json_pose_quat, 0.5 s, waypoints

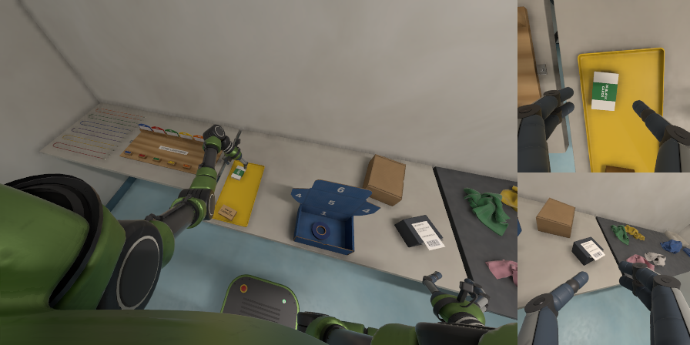R 294 -505 1081, 72 -50 -47, -27 -84 48, 42, tips 0 -30 146, 12 29 147, -12 29 147. L 666 292 899, 19 -1 -98, -16 -99 -2, 83, tips 0 50 145, 12 -50 147, -12 -50 146. Base. Head 15 55. Camera 103 19 1698, 55 15 -82, 26 -97 0
{"right": {"position": [0.294, -0.505, 1.081], "rotation": [0.285, 0.858, -0.015, 0.427], "gripper": 0.042, "thumb": [0.000, -0.030, 0.146], "index": [0.012, 0.029, 0.147], "middle": [-0.012, 0.029, 0.147]}, "left": {"position": [0.666, 0.292, 0.899], "rotation": [0.002, -0.992, 0.080, -0.093], "gripper": 0.083, "thumb": [0.000, 0.050, 0.145], "index": [0.012, -0.050, 0.147], "middle": [-0.012, -0.050, 0.146]}, "base": [0.000, 0.000, 0.000], "head": [0.261, 0.959]}

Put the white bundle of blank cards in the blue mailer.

{"right": {"gripper": 0.043, "thumb": [0.000, -0.031, 0.146], "index": [0.012, 0.030, 0.147], "middle": [-0.012, 0.029, 0.146]}, "left": {"position": [0.668, 0.292, 0.822], "rotation": [0.002, -0.992, 0.085, -0.097], "gripper": 0.075, "thumb": [0.000, 0.048, 0.146], "index": [0.012, -0.047, 0.147], "middle": [-0.012, -0.046, 0.146]}, "head": [0.264, 0.960]}
